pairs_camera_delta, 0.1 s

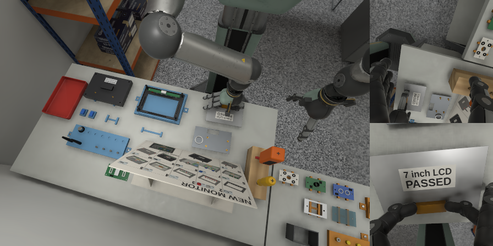R 189 -71 846, -1 34 94, -98 -20 7, 41, tips 0 -31 129, 23 94 137, 0 28 130, -23 103 128. L 401 -20 642, 3 34 94, -8 94 -34, 126, tips 0 76 145, 23 -74 147, 0 -74 147, -23 -74 147. Base. Camera 789, -2 -35 -94

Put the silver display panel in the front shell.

R: position x=+0 y=-3 z=-8 grip=-15 thumb thumb_x=+0 thumb_y=+20 thumb_z=-9 index index_x=+0 index_y=+4 index_z=-4 middle middle_x=+0 middle_y=-28 middle_z=-14 ring ring_x=+0 ring_y=+0 ring_z=+0 | L: position x=+0 y=+0 z=+0 | base forward=+0 left=+0 turn_left=+0.0
